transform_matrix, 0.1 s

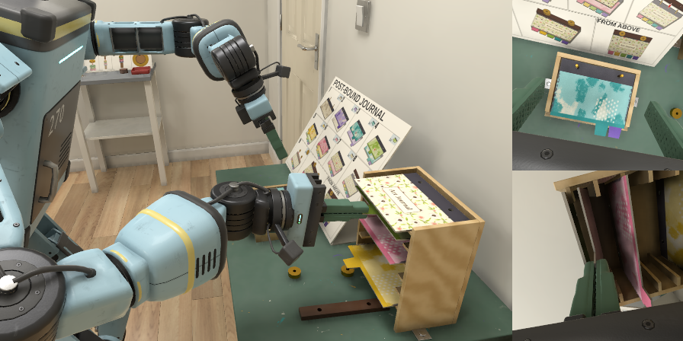R 627 -324 191, 99 0 -13, -13 1 -99, 1. L 548 -35 199, 41 0 -91, 0 -100 0, 110. Base. Camera 390 -822 543, 12 88 -46, 99 -16 -3
right matrix: -0.004 -0.129 0.992 0.627 -1.000 0.012 -0.003 -0.324 -0.012 -0.992 -0.129 0.191; gripper: 0.001
left matrix: 0.914 -0.004 0.405 0.548 -0.004 -1.000 -0.001 -0.035 0.405 -0.001 -0.914 0.199; gripper: 0.110
base: 0.000 0.000 0.000

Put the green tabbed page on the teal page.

right matrix: -0.004 -0.130 0.992 0.622 -1.000 0.012 -0.003 -0.323 -0.012 -0.991 -0.130 0.192; gripper: 0.000
